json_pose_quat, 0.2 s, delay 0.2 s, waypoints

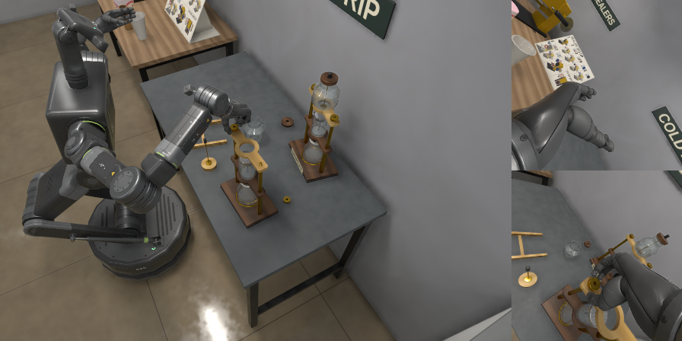R 522 -232 332, 0 0 -100, 75 67 0, 33, tips 15 23 124, 24 71 125, 6 71 125, -10 40 66, -21 39 59. L 198 491 369, 95 -30 12, -31 -95 7, 96, tips 15 12 123, 21 -106 124, 4 -106 125, -13 -107 122, -28 -104 102. Base. Camera 402 -1025 1138, 14 59 -79, 97 -23 0
{"right": {"position": [0.522, -0.232, 0.332], "rotation": [0.001, 0.409, 0.912, 0.000], "gripper": 0.033, "thumb": [0.015, 0.023, 0.124], "index": [0.024, 0.071, 0.125], "middle": [0.006, 0.071, 0.125], "ring": [-0.010, 0.040, 0.066], "little": [-0.021, 0.039, 0.059]}, "left": {"position": [0.198, 0.491, 0.369], "rotation": [0.141, 0.660, -0.079, 0.733], "gripper": 0.096, "thumb": [0.015, 0.012, 0.123], "index": [0.021, -0.106, 0.124], "middle": [0.004, -0.106, 0.125], "ring": [-0.013, -0.107, 0.122], "little": [-0.028, -0.104, 0.102]}, "base": [0.000, 0.000, 0.000]}

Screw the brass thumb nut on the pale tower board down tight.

{"right": {"position": [0.522, -0.232, 0.331], "rotation": [0.000, 0.095, 0.996, 0.000], "gripper": 0.026, "thumb": [0.015, 0.027, 0.124], "index": [0.024, 0.067, 0.125], "middle": [0.006, 0.067, 0.125], "ring": [-0.010, 0.041, 0.065], "little": [-0.021, 0.039, 0.058]}, "left": {"position": [0.199, 0.491, 0.368], "rotation": [0.142, 0.660, -0.078, 0.733]}}
